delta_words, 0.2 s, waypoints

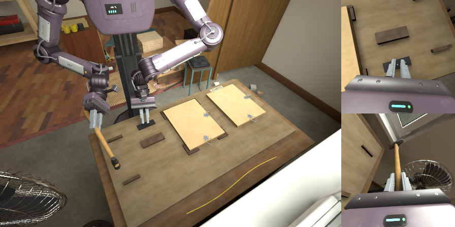R -270 528 383, 12 23 -97, -29 -92 -26, 18. L -109 662 523, 7 87 -49, -99 0 -15, 13. Base. Camera 716, 2 76 65, 100 -2 0

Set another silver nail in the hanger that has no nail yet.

R up 1 tipaway 0 close 6 L down 6 tipaway 0 B500500500
